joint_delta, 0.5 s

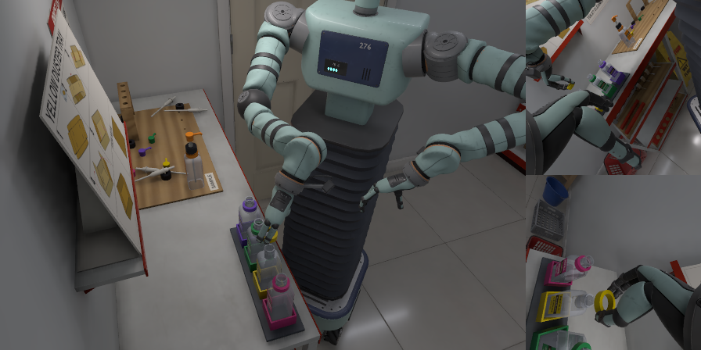R joints 65 4 -44 62 46 -108 81, 578 11 215, 1 -24 -97, 100 1 1, 33, tips 13 13 105, 17 59 105, 3 58 106. L joints 65 85 -90 131 78 -30 14, 335 209 183, 0 0 -100, -50 87 0, 81, tips 13 10 103, 18 -89 104, 3 -90 105. Torso joints 402. Base. Camera 1096 256 879, -68 -35 -65, -47 88 1

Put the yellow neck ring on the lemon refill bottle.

R492503496508496509497485t500508499i500495499m500495499 L500500500500501500499500 B500500500
